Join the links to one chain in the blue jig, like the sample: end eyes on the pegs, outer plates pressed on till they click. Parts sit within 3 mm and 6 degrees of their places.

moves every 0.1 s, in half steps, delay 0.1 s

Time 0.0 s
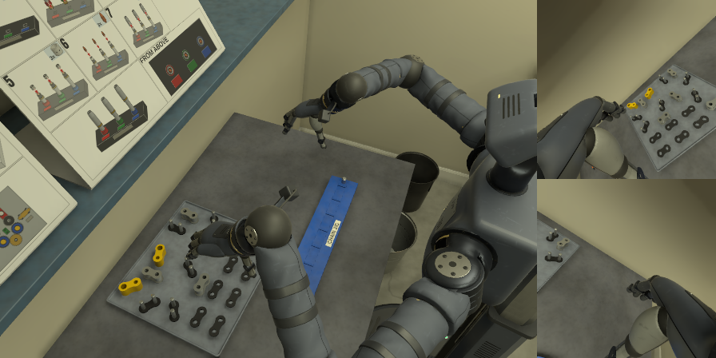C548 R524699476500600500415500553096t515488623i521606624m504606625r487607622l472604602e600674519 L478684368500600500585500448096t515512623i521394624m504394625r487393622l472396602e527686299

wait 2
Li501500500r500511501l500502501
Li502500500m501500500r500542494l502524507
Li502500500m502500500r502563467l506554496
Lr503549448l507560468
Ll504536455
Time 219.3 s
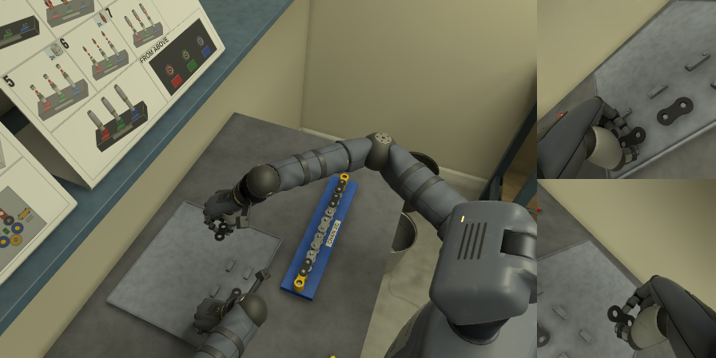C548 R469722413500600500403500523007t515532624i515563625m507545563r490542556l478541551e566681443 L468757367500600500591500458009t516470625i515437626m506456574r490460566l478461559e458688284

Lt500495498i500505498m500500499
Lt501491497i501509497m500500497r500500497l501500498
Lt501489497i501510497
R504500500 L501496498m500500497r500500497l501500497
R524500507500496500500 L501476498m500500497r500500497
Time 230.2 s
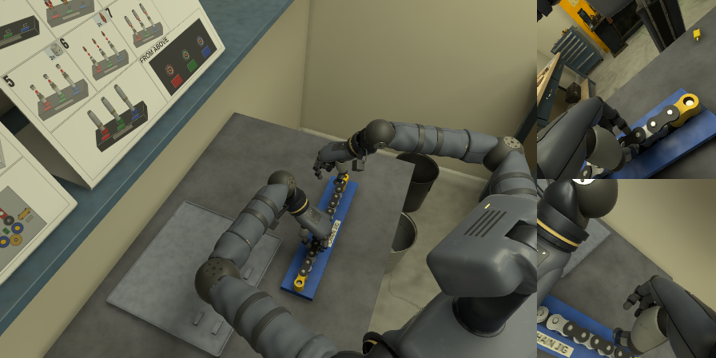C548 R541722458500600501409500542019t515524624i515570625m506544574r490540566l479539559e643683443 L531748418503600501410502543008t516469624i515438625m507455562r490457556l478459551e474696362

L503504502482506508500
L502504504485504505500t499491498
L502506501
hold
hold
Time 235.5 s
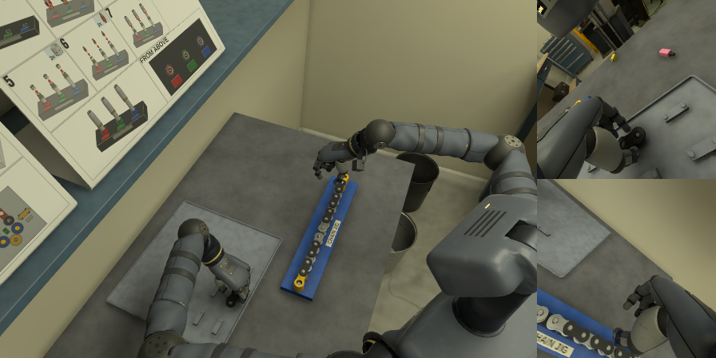C548 R541722458500600501409500542019t515524624i515570625m506544574r490540566l479539559e643682443 L477757385500600500410500543013t515472624i516433625m506457574r490460566l478461559e452696323

Lt500496500i500504500
Lt500496500i500505500
Lt500498499i500502499
Lt500494498i500506498m500500499r500500499l501499499
Lt500490497i501509497m500500497r500500497l501499497
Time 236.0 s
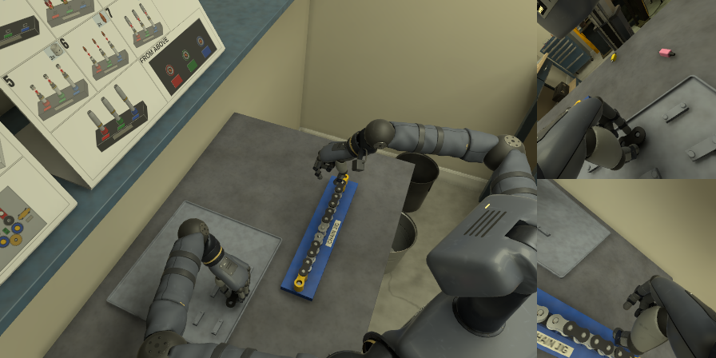C548 R541722458500600501409500542019t515524624i515570625m506544574r490540566l479539559e643682443 L477757385500600500410500543008t515470625i515437626m506456574r490460566l478461559e452696323

R501500503 L500496500
R512498516 L502474501i502509497m500500497r500500497l501500497
R523498532 L505448503m500500497r500500497
R532500548 L521422516500498500500m500500497l500500498e499468511
R535500555 L540408530t501490497m500500497r500500497l500500498e503464527
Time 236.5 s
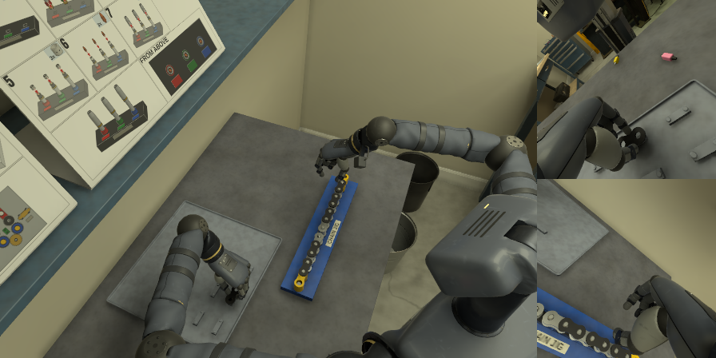C548 R544722462500600501409500542019t515524624i515570625m506544574r490540566l479539559e645683443 L477751386500600500410500543007t515469624i516438625m506456570r490460562l479460555e452695323

R532498548499500502500 L558404544e510464547
R522498533 L567410552500500500500t502490497m500500497r500499497l500499498e516466560
R512500519 L576422560500498500500e525470569
L585438565m500500497l500499498e531472578
L593462571i500508498m500499498r500499499e542480584
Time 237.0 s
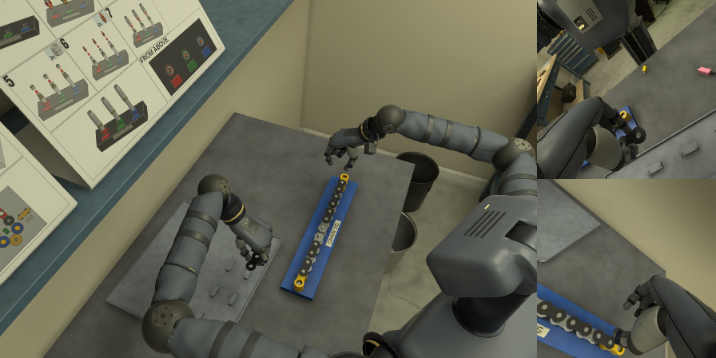C548 R550722473499600500409500542019t515524624i515570625m506544574r490540566l479539559e649683442 L493727398500600500409500542007t515468624i516438625m506456565r490459558l479459552e455685336

L595484575500498500500e550494586
L599502577e557498586
L598520574m500500499r499499499l500499500e564506581
L593540571503498499500e567516575
L586556568e570526567
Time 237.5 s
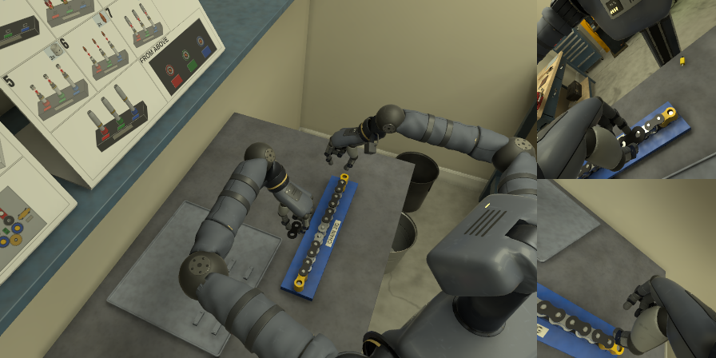C548 R550722473499600500409500542019t515524624i515570625m506544574r490540566l479539559e649683442 L519724418500600499409500541007t516468624i515437625m506455563r490458557l478459551e470683360

L575570559e566530554
L563574547
L537568528
L514554512
L499530502
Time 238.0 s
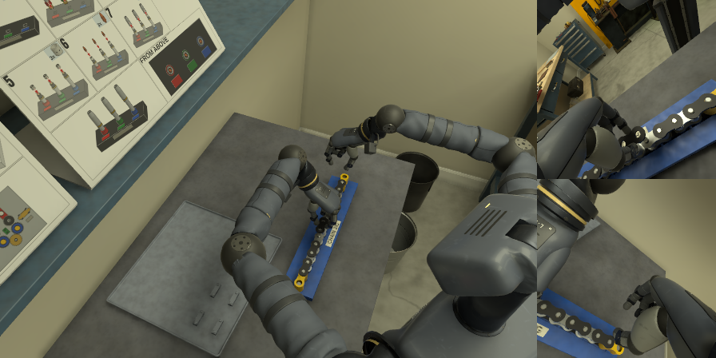C548 R551722473499600500409499542019t515524624i515570625m506544574r490540566l479539559e649683442 L537741432500600500408500540007t516468624i515437625m506455562r490458556l478458551e487691374

L498510499
hold
hold
L501498498503502506500
L499498497507504511500t500491498i502510498r500499499
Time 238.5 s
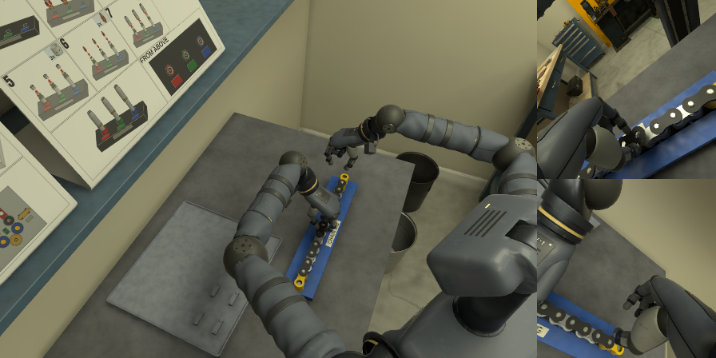C548 R550722473499600500409499542019t515524624i515570625m506544574r490540566l479539559e649683442 L537745433500600500408500540007t516468624i515437625m506455562r490458556l478458551e487693374

L499500497507502508500
L501506498
L500510500
L500510500
L500508500
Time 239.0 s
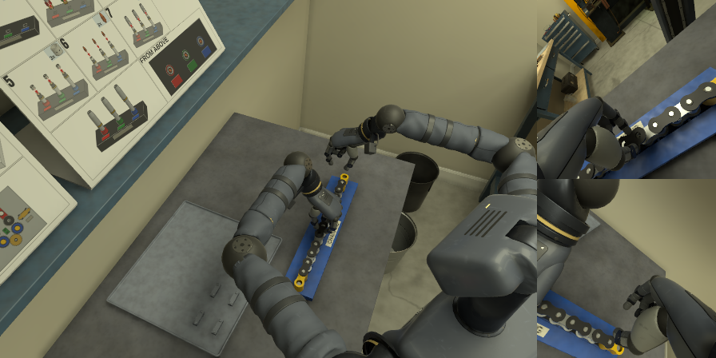C548 R550722473499600500409499542019t515524624i515570625m506544574r490540566l479539559e649683442 L537746433495600504409493541007t515469624i516438626m506455562r490457556l478458551e487692373

hold
Lt500497499i499502499m500500502r500500501l501501501
L500506500t500496499r500501502
Lm500500503r500501502l501501502
hold
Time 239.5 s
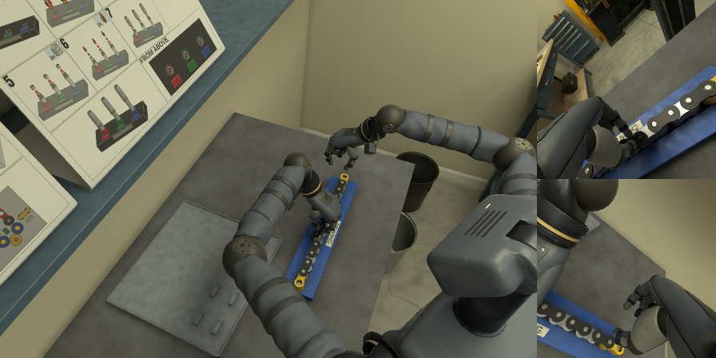C548 R550722472499600500409499542019t515524624i515570625m506544574r490540566l479539559e649683442 L537747433495600504409493541000t515463623i516444624m507455564r490458557l478459552e487693373

Lt500501500i500498500m500500499l501500500
Lt501500500m500500499r500500499
Lt500499500i500498500
Lt500499500i500498500
hold
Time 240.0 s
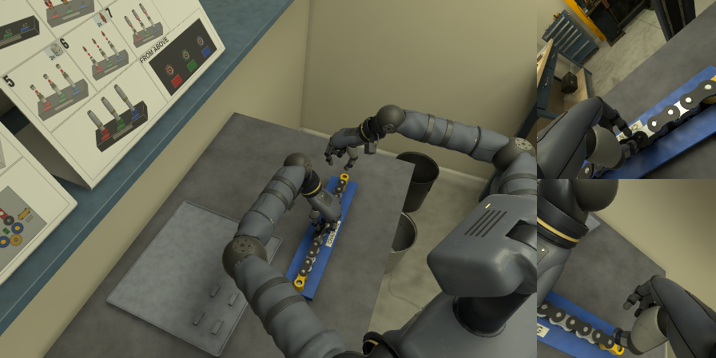C548 R550722473499600500409500542019t515524624i515570625m506544574r490540566l479539559e649683442 L537747433495600504409493541000t516463623i516442624m507455564r490458558l479459552e487693373

Li500498500
Li499498500
Li499498500
Li499498500
Li500498500
Li500498500
Li500498500
Li500498500
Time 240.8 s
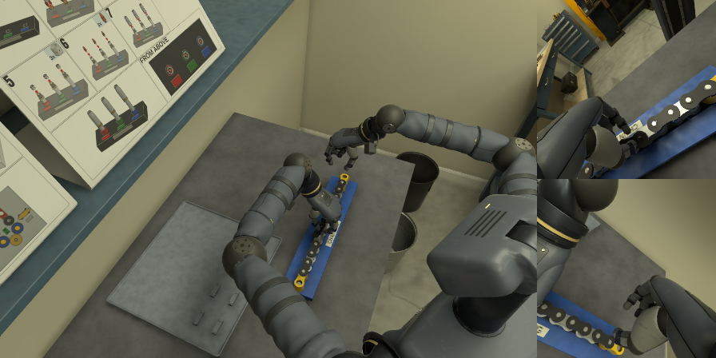C548 R550722472499600500409499542019t515524624i515570625m506544574r490540566l479539559e649683442 L537747433495600504409493541002t515463623i516436624m507455564r490458557l479459552e487693373

Li500498500
L501504498i500498500
L504504498i499498500
L504504498i499498500
L504504498t500499500i499498500
L504504498i500498500
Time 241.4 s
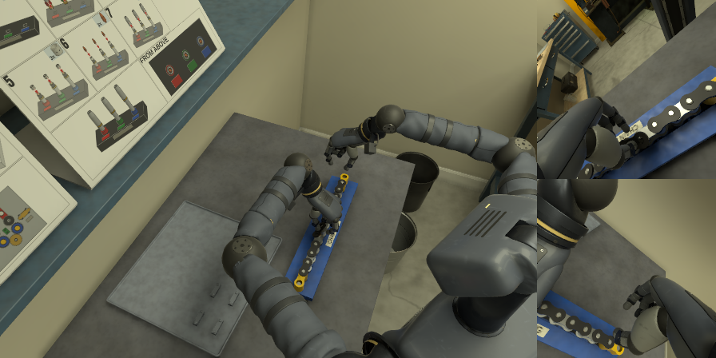C548 R550722473499600500409500542019t515524624i515570625m506544574r490540566l479539559e649683442 L537747432494600504409493541005t515464623i515433624m507455564r490458557l479459552e487693373

L505504496i500498500
Li500498499
L504506498
L506506497
Li500501500
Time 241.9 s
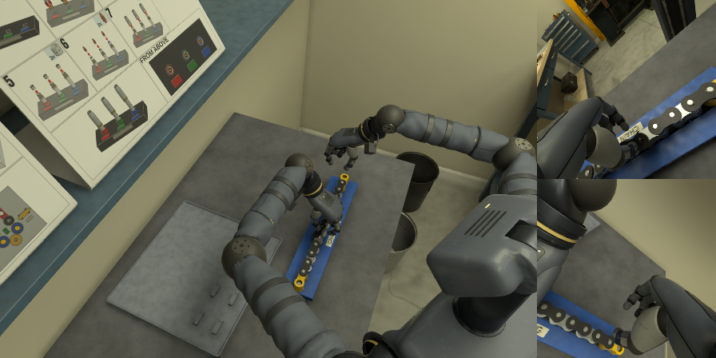C548 R550722473499600500409500542019t515524624i515570625m506544574r490540566l479539559e649683442 L538747432494600505409493541008t515466624i515430623m507455564r490458557l479459552e487693373

Li500501500
hold
hold
L504504498
hold
L504504498
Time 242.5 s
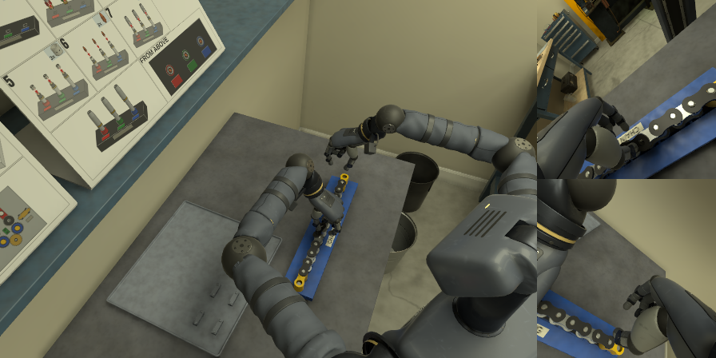C548 R550722473500600500409500542019t515524624i515570625m506544574r490540566l479539559e649683442 L538746432494600505409493541009t515467624i515431623m507455564r490458557l479459552e487693373

L504504498
L506504497
hold
hold
L504504498
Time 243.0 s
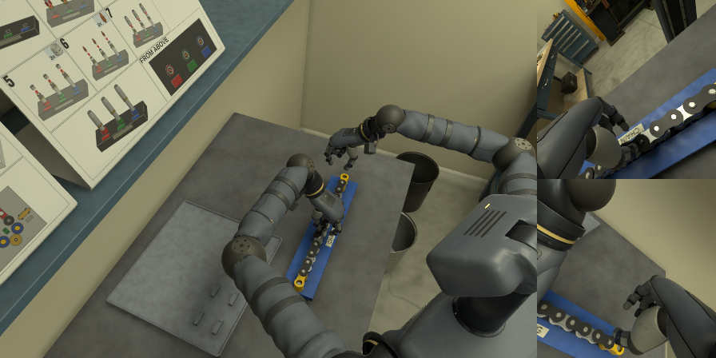C548 R550722473500600500409500542019t515524624i515570625m506544574r490540566l479539559e649683442 L539746432494600505409493541010t515468624i515431623m507455564r490458557l479459552e487693373

hold
hold
hold
R508516507 L498476499t500513500i500499502m500500506r500501505l500501504
R520536514 L489448499498500499500t500515500e492470498
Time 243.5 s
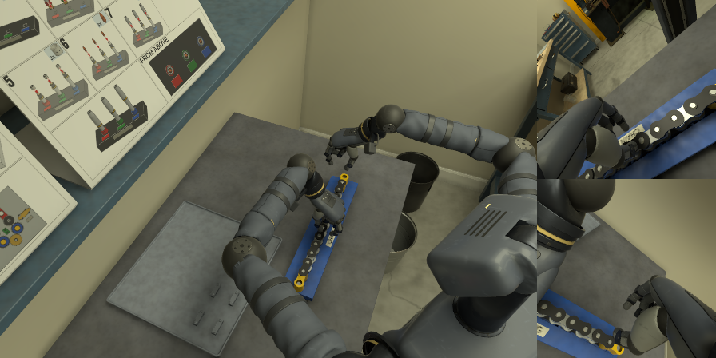C548 R550722473499600500409499542019t515524624i515570625m506544574r490540566l479539559e649683442 L539746431494600504409493541007t515465624i515431623m507456565r490458558l479459552e487693373

R529554519 L462424494497500498500t500511501i500499502m500500506e480460491
R529560519 L433416489498500496500t500503501r500500502l500500502e465460477
R518556513 L407422486497500494500t500499500m500500502r500500502e457462471
R506542506 L392436484496500495500m500500502r500500502l500500502
R500522500 L385460483496500495500r500500502
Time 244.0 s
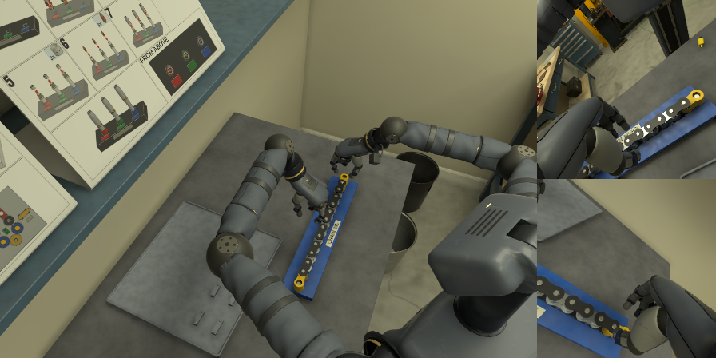C548 R557736477499600500409500542019t515524624i515570625m506544574r490540566l479539559e654688440 L523726429498600502409497541020t515477624i515429626m507456572r490459564l478460557e480683369

R500506500 L390480483496500495500r500500502l500500502
L414496485m499500501
Re500498500 L441500490e488494489
L471500495l501501500
hold
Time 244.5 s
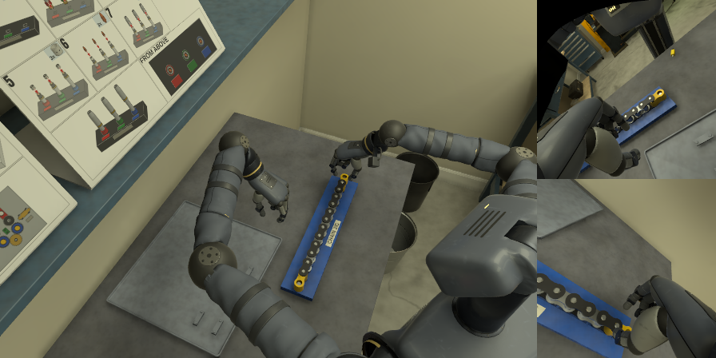C548 R556738477500600500409500542019t515524624i515570625m506544574r490540566l479539559e654690440 L500722425501600500409500541019t515477624i515429626m506456574r490459566l478460560e472682362

hold
hold
hold
Rt504502501i500504500m500500501
Rt529515498i500524499m499502517r500499505l500500501
Rt547535485i503548491m498527545r498509534l500500514
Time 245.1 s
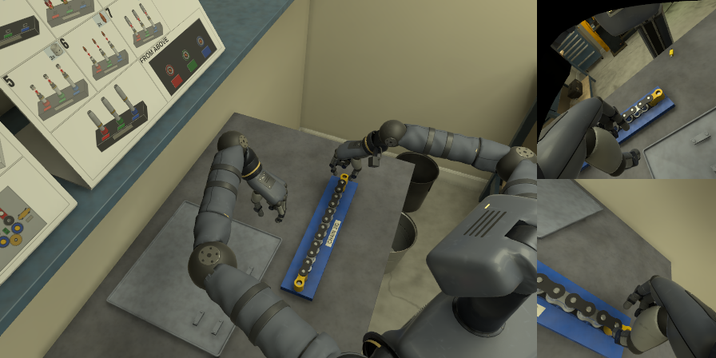C548 R556738477499600500409500542019t519525625i515574626m506544575r490540566l479539559e654690440 L500722425500600500409500541019t515477624i515429626m506456574r490459566l479461559e472681362

Rt545552468i508559477m496579543r493551553l493523541
Rt518559457i508542477m499598512r493594529l483566536
Rt492548463i508521484m501577480r495586498l479579508
Rt486526481i505507493l488556484
Rt491507497i501499501m501509491
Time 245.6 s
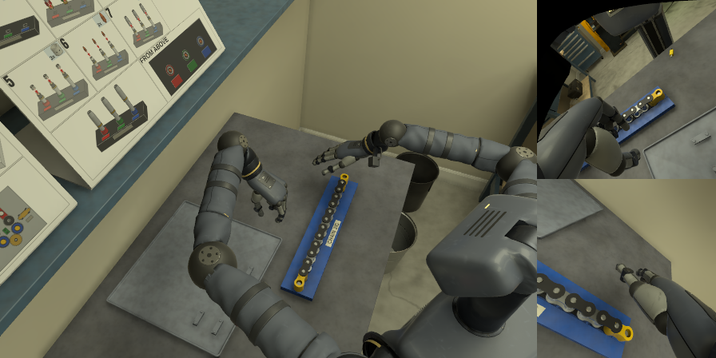C548 R556738477499600500409500542029t564599576i525639601m504648608r483633608l460610597e654690440 L500722425500600500409500541019t515477624i515429626m506456574r490459566l479461559e472681362

Rt498492507i494478518m499482513r501494504l500504496
Rt494479513i490444528m499428519r502454516l502484511
Rt484466511i493422520m501400485r506414495l510441513
Rt471458501i498438506m503423455r506418457l517423483
Rt472463493i500467497m503468456r504455452l513444459
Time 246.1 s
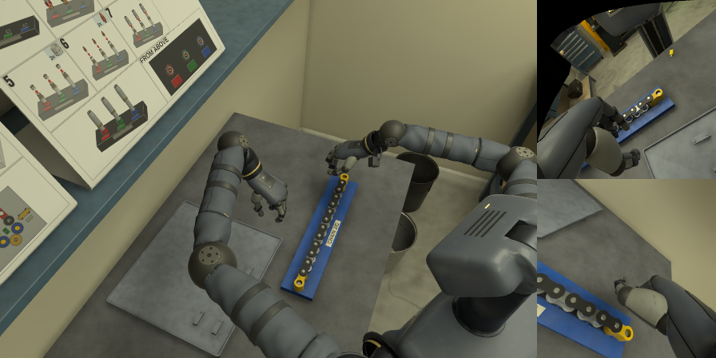C548 R556738477500600500409500542000t546576588i516572629m504558608r488564611l466576604e654690440 L500722425500600500409500541019t515477624i515429626m506456574r490459566l479461559e472681362

Rt481477494i500490498m501494480l510480465
Rt493491497i500496499m500499494r501499493
Rt496496498i501495499r500500495l501500495
R500508500i501495499m500500499r500501495
R497520501499502497500
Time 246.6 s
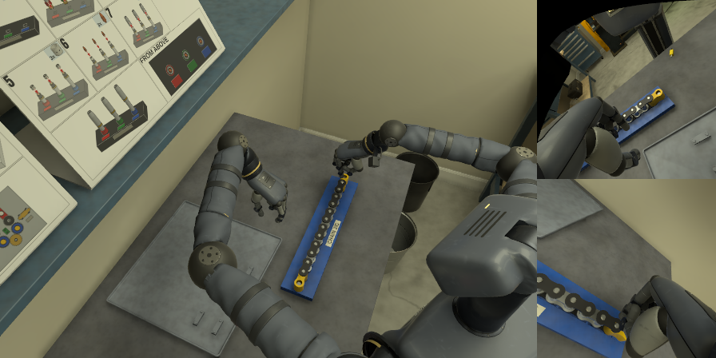C548 R556738477499600500409499542000t522545581i517550625m506543575r490540568l478538561e654690440 L500722425500600500409500541019t515477624i515429626m506456574r490459566l479461559e472681362

R497530501
R497532501500500500500
R498530499
R501526498
R501526498
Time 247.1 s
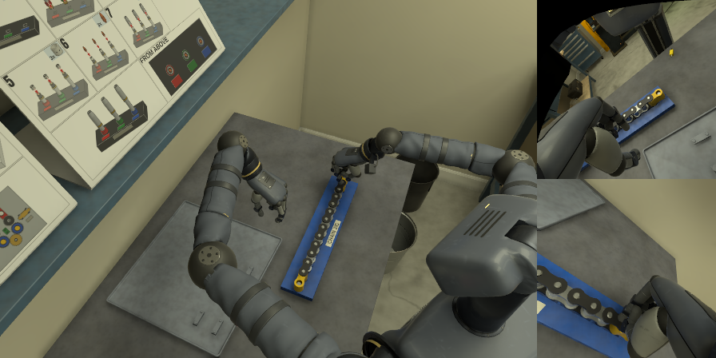C548 R556746477500600500409500542000t521544580i517548625m506543575r490540566l478538560e653692440 L500722425500600500409500541019t515477624i515429626m506456574r490459566l479461559e472681362

R500528500
R503532499i499500500
R504538498i500501500
R505540499i499503501
hold
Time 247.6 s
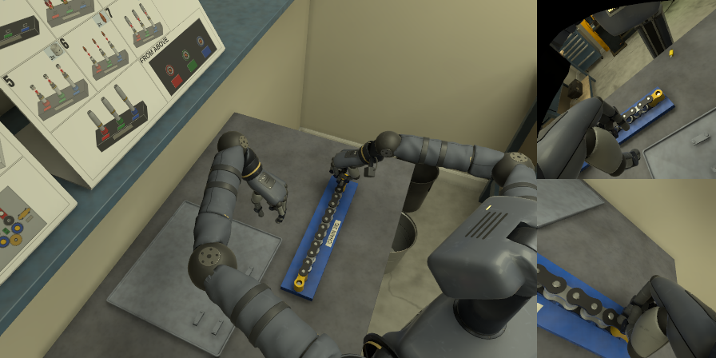C548 R555747478498600501409498542000t521544580i518543622m506543575r490540566l478538560e653694440 L500722424500600500409500541019t515477624i515429626m506456574r490459566l479461559e472681362

hold
R508514493i499506503 L500502504
R507494492i499507503
R498482483i499508502
R487474470i499506502
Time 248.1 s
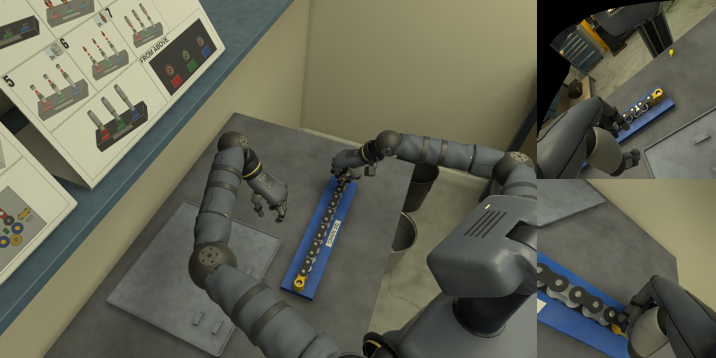C548 R556747477500600500409500543000t521544580i517548625m506543575r490540566l478538560e653694440 L500723425500600500409500541019t515477624i515429626m506456574r490459566l479461559e472681362

R479480449i500501500e496486502
R472492436i500496499e494488503
R476504445
R485512466
R493520484
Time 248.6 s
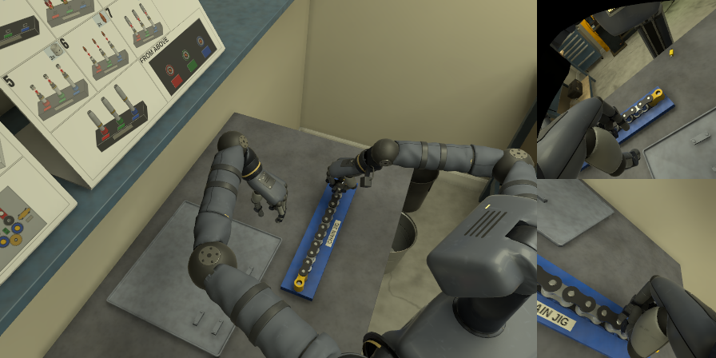C548 R551744464500600500409500542000t521544580i517549625m506543575r490540566l478538560e652691441 L500722425500600500409500541019t515477624i515429626m506456574r490459566l479461559e472681362

R499524495
R500526500
R503530499
R504536498i500502501
R505540499i499504501
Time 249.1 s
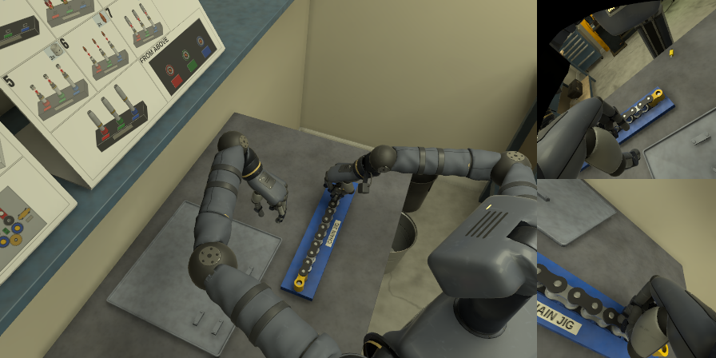C548 R549747463499600501409498542000t521544580i518545623m506543575r490540566l478538560e651694441 L500722425500600500409500541019t515477624i515429626m506456574r490459566l479461559e472681362

Ri499504501
Ri499507502
Ri499509503 L498502503498500499500
Ri498509503
R506534497i498510503
R506516497i498509503 L499502506
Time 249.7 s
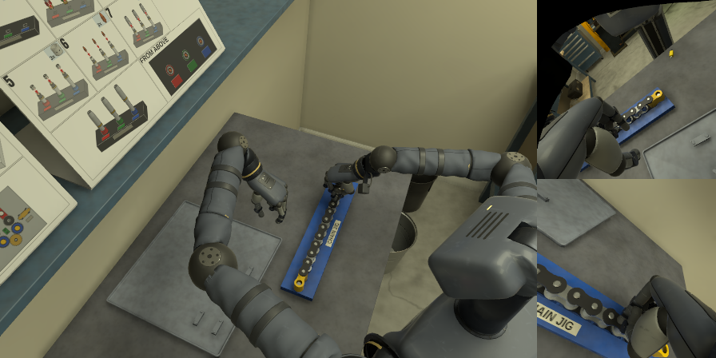C548 R549747463498600501409498542000t521543581i518543623m506543575r490540566l478538560e651694441 L500722424500600500409500541019t515477624i515429626m506456574r490459566l479461559e472681362

R505494496i499507502
R496482486i499507502
R487476470
R480482447i500498500
R474492437i501496499
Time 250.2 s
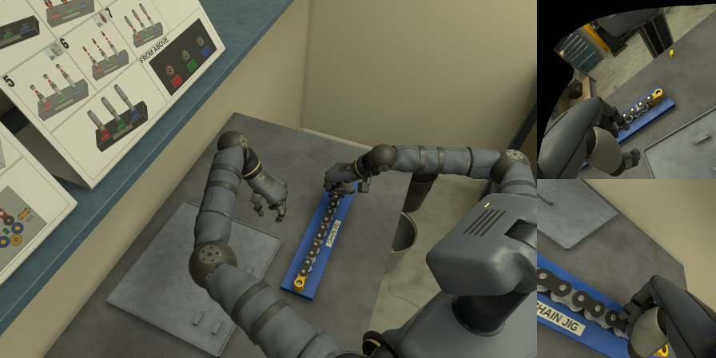C548 R548745459500600499409500542000t521544580i517552626m506543575r490540566l478538560e651693441 L500723425501600499409501541019t515477624i515429626m506456574r490459566l479461559e472681362

R475504447
R485514466
R494520483e490504501
R499524495e500504500
R500524500
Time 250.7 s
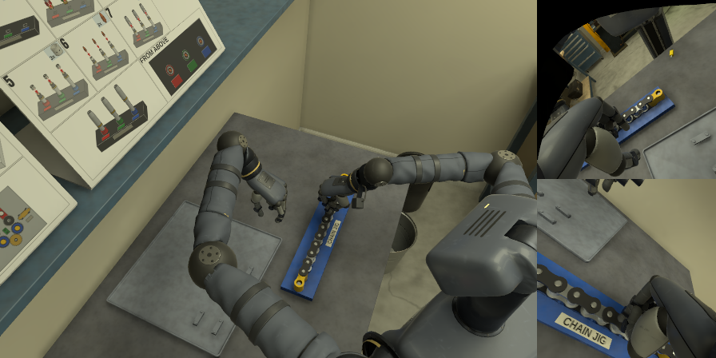C548 R544746448500600500409500542000t521544580i518547624m506543575r490540566l478538560e646694442 L500722425501600499409501541019t515477624i515429626m506456574r490459566l479461559e472681362

R503528499
R503536499i499502501
R505538499
R507538500
R508538498i499506502
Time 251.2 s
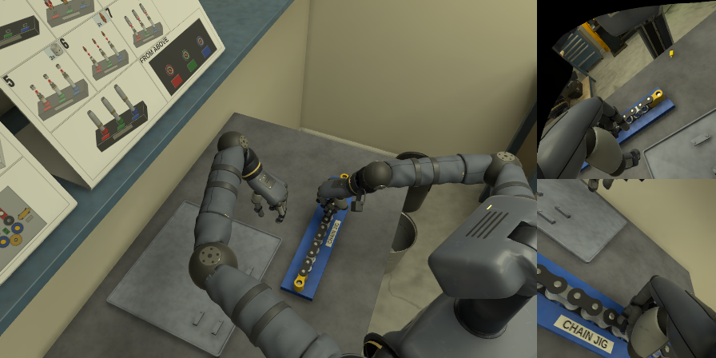C548 R542747448498600501409498542000t521544580i518543623m506543575r490540566l478538560e646695442 L500722424500600500409500541019t515477624i515429626m506456574r490459566l479461559e472681362

Ri498508503
Ri498510503
R509534496i498510504
R509516496i498511504
R507494495
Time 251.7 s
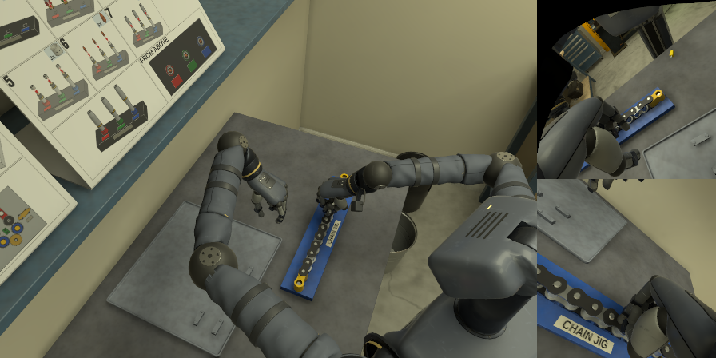C548 R543747448498600501409498542000t521544580i518544623m506543575r490540566l478538560e646695442 L500722424500600500409501541019t515477624i515429626m506456574r490459566l479461559e472681362

R499482486
R488476472
R479484449i500497499
R472494436i501496499
R477504448i501497499e468502504
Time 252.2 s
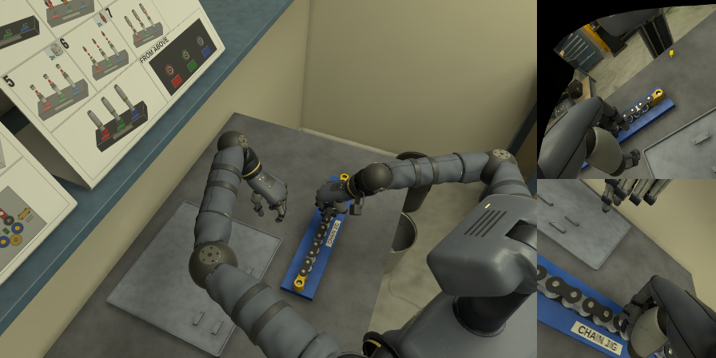C548 R540744439500600500409500542000t521544580i517550625m506543575r490540566l478538560e643694442 L500722425500600499409501541019t515477624i515429626m506456574r490459566l479461559e472681362

R485512466i500499500
R494520483
R499524495
R500526500
R503530499
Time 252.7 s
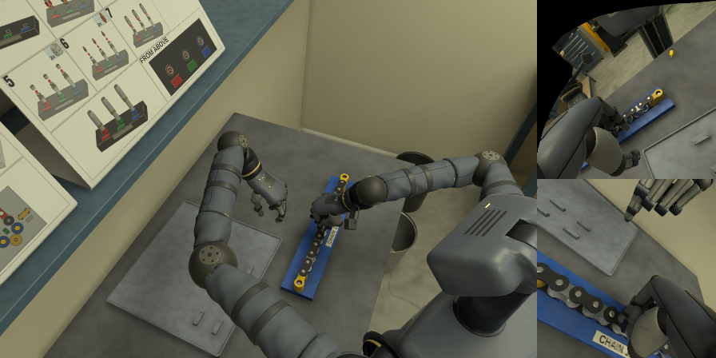C548 R537747433500600500409500542000t521544580i518546624m506543575r490540566l478538560e638696443 L500722425500600499409501541019t515477624i515429626m506456574r490459566l479461559e472681362

R503536499i500502501
R505538499
R506540497
Ri499506502
hold
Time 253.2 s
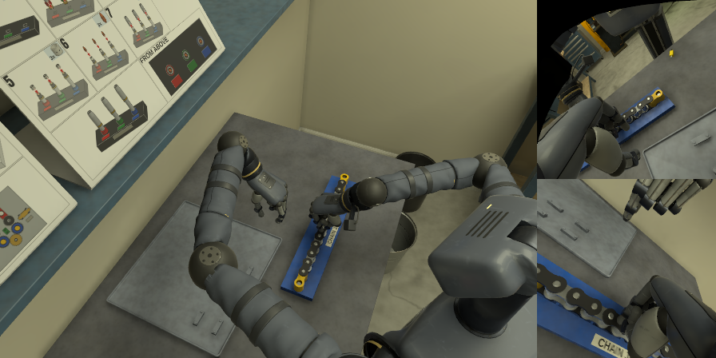C548 R536747434498600501410497542000t521544580i518542622m506543575r490540566l478538560e638697443 L500722425500600500409500541019t515477624i515429626m506456574r490459566l479461559e472681362

Ri498508503
R509534496
R509516496
R507494495i498510503
R499482486i498509503
R487476470
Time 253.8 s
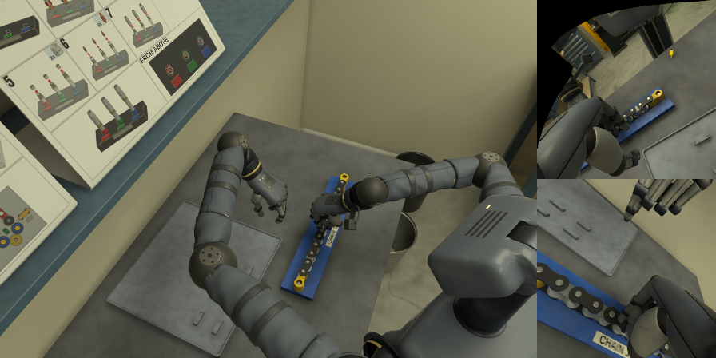C548 R537747433500600500409500542000t521544580i517548625m506543575r490540566l478538560e638697443 L500723425500600500409501541019t515477624i515429626m506456574r490459566l479461559e472681362

R477482448i500498499e460490505
R472494436i501495499
R478506446i501496499
R485514466i501496499
R493518484i500498500
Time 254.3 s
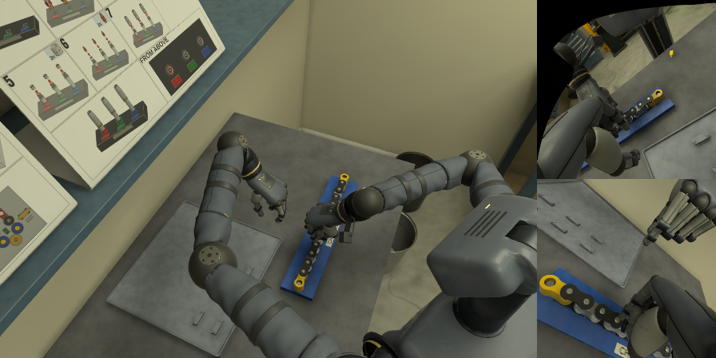C548 R532744421500600500409500542000t521544580i517550625m506543575r490540566l478538560e629696443 L500722425501600500409501541019t515477624i515429626m506456574r490459566l479461559e472681362

R499522495
R501526498
R503530499
R503536499i500502501
R504538498
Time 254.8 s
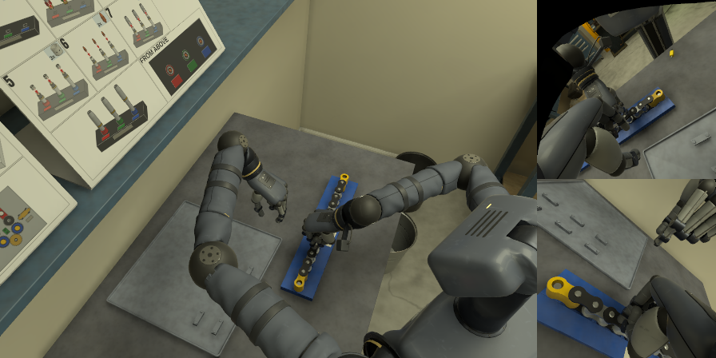C548 R531747419499600501409498542000t521544580i518545623m506543575r490540566l478538560e627699443 L500722425500600500409501541019t515477624i515429626m506456574r490459566l479461559e472681362

R506540497
Ri499505502
Ri499507502
hold
R507534495
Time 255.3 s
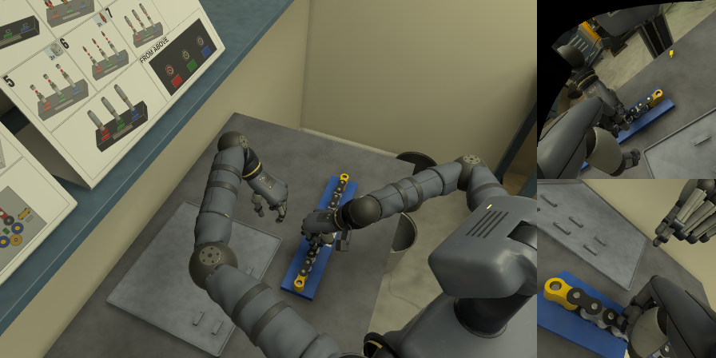C548 R530747419498600501410497542000t521543580i518542623m506543575r490540566l478538560e627699443 L500722425500600500409500541019t515477624i515429626m506456574r490459566l479461559e472681362

R506514497i498508503
R506494494
R497482485i499508502e485482503
R487476470i499506502
R479482449i500501500
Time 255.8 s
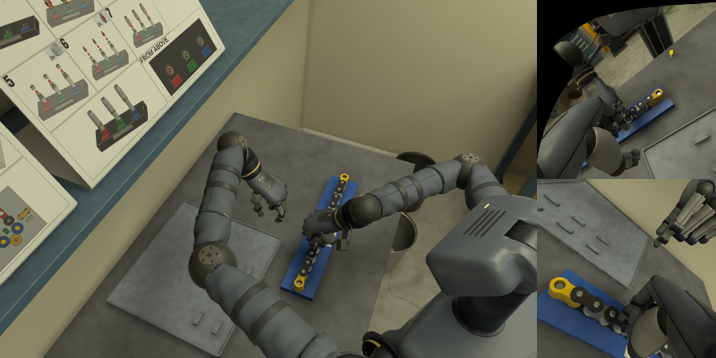C548 R531746417500600499409500542000t521544580i517549625m506543575r490540566l478538560e626698443 L500723425501600499409501541019t515477624i515429626m506456574r490459566l479461559e472681362

R472494436i500499500
R475504447i500498499
R482512467
R493520484
R500524496i500499500
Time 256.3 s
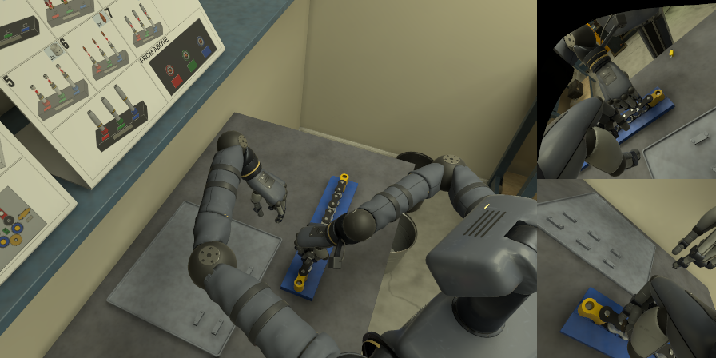C548 R525745405500600500409500542000t521544580i517548624m506543575r490540566l478538560e614699442 L500722425501600499409501541019t515477624i515429626m506456574r490459566l479461559e472681362

R503526499i500498500
R502530501
R503536499i500502501
R505538499i499504501
Ri499506502
